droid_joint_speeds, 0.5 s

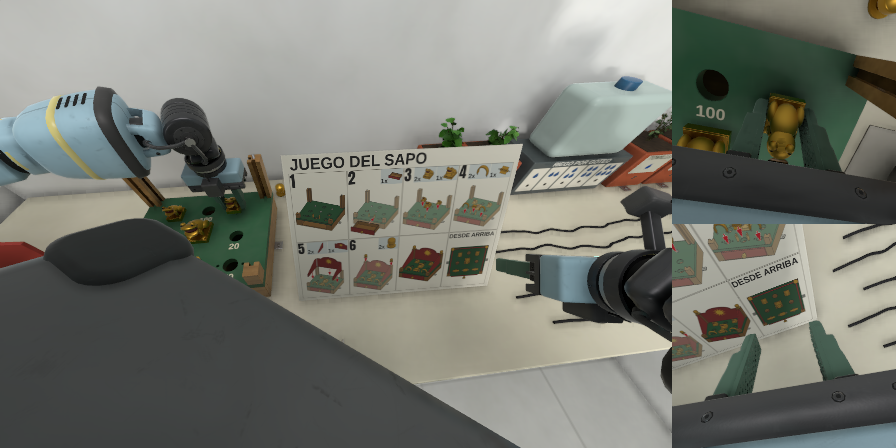R joints 76 37 -40 135 -129 104 42, 466 -146 185, 52 24 -82, 43 -90 0, 49. L joints 130 86 -110 121 -97 82 70, 399 441 99, 8 5 -100, 57 -82 1, 32. Torso joints 405. Base. Camera 181 36 503, 55 29 -78, 47 -88 0

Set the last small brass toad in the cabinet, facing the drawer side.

[0.00, 0.00, 0.00, 0.00, 0.00, 0.00, 0.00, 0.55, -0.06, -0.01, -0.02, -0.01, -0.04, -0.07, 0.01, 1.00, 0.000, 0.000, 0.000, 0.000]
